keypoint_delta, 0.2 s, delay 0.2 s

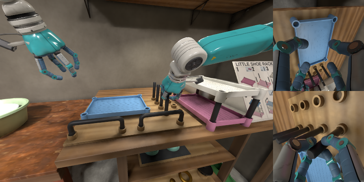R 147 162 396, 4 79 61, -72 45 -53, 18, tips 0 -14 124, 16 0 124, 0 17 123, -16 0 124. L -246 44 330, 9 87 49, -85 -19 49, 50, tips 0 31 123, 32 0 123, 0 -31 124, -32 0 123. Base. Head -21 20. Camera 279, 0 34 94, 100 0 0

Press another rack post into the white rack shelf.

R501490501487508490512493508t500512493i483500491m500484492r515500491 L500500500496499503504501498t500500500i501500500m500500500r500500499 B500500500 E500500
